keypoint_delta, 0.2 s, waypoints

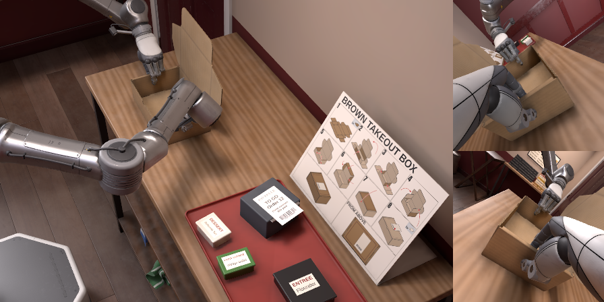R -140 1278 1405, -7 98 20, -41 -21 89, 0, tips 18 44 131, 18 62 134, 7 49 68, -12 46 60. L -253 1277 1635, 11 98 -18, -45 21 87, 0, tips 18 -43 132, 18 -62 133, 7 -50 68, -11 -47 61. Base. Camera 1333, -1 70 71, 100 1 0

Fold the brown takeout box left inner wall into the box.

R500522500498501494494499502t503531483i506465481m500500501r500500500 L503524499496500500496500500t504467483i506531483m500502501r500501500 B500500500
